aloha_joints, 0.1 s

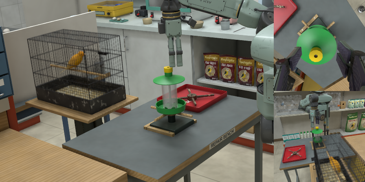R joints 63 124 -76 80 -58 107 156, 709 -121 261, 1 0 -100, -77 63 -1, 70. Torso joints 616. Base. Camera -331 1054 701, 69 -65 -33, -71 -70 -9
[1.093, 2.159, -1.321, 1.391, -1.010, 1.870, 2.721, 0.58, 0.616, 0.000, 0.000, 0.000]

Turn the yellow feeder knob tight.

[1.225, 2.086, -1.177, 1.519, -1.034, 1.939, 2.533, 0.58, 0.615, 0.000, 0.000, 0.000]
